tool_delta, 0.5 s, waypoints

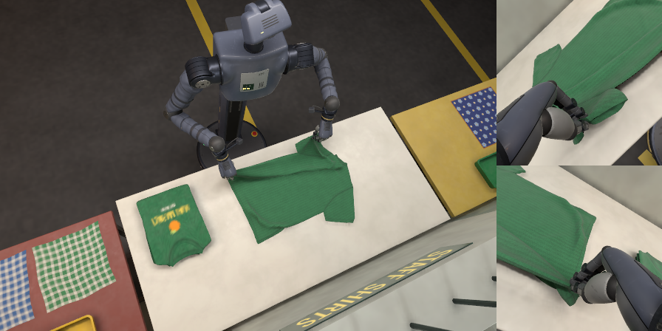R 84 1483 520, 16 98 14, 38 7 -92, 0, tips 15 44 124, 22 52 126, 4 50 124, -12 46 122, -28 49 109. L 516 1452 726, -14 98 12, -14 -14 98, 0, tips 15 -37 125, 21 -50 126, 5 -49 126, -13 -47 122, -27 -49 109. Base. Camera 1584, 10 93 35, 99 -11 0

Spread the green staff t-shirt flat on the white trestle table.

R497462511505500501500t504534481i496477489m501492496l500501500 L506530483491500530500t505461480i498521490m500511494r500499500l500500500 B500500500
